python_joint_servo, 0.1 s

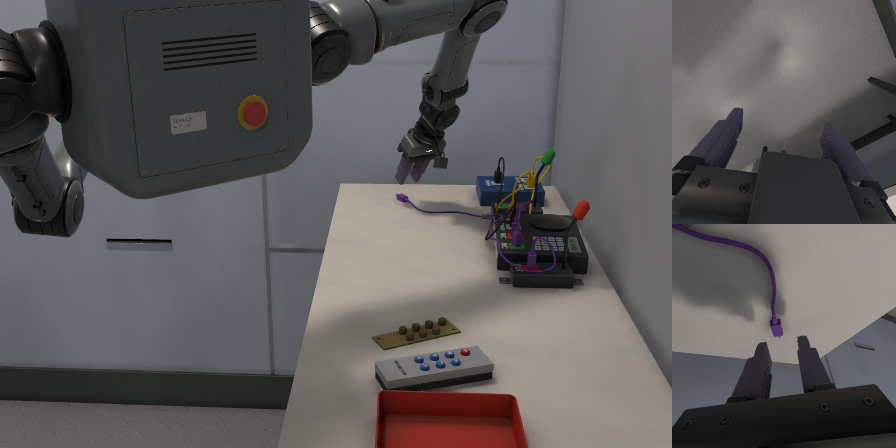R joints 27 102 -74 85 -12 15 94, 358 -727 854, 52 -4 -85, 9 100 1, 33. L joints 36 -16 -33 75 17 -114 20, 532 -55 900, 0 0 -100, 0 -100 0, 94. Torso joints 396. Base. Camera -1034 486 1416, 76 -55 -35, -59 -81 -1
right.servo_j([0.476, 1.788, -1.286, 1.484, -0.217, 0.265, 1.647])
right.gripper.move(0.033)
left.servo_j([0.623, -0.284, -0.568, 1.312, 0.301, -1.996, 0.342])
left.gripper.move(0.094)
torso.move(0.396)
base.move(0.000, 0.000, 0.000)

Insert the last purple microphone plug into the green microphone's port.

right.servo_j([0.481, 1.708, -1.323, 1.405, -0.106, 0.234, 1.665])
left.servo_j([0.621, -0.283, -0.569, 1.313, 0.301, -1.996, 0.342])
